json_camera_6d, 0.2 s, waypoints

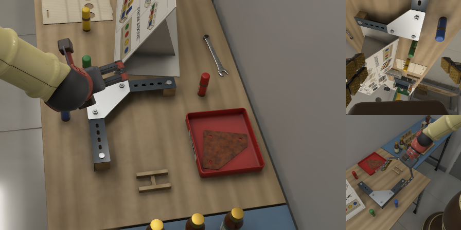R -187 -76 1131, 0 -11 99, -94 33 3, 132. Camera 1079, 11 -59 -80
{"arm": {"position": [-0.187, -0.076, 1.131], "rotation": [0.328, 0.939, 0.102, -0.945, 0.326, 0.035], "gripper": 0.132}}

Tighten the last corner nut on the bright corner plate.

{"done": true}
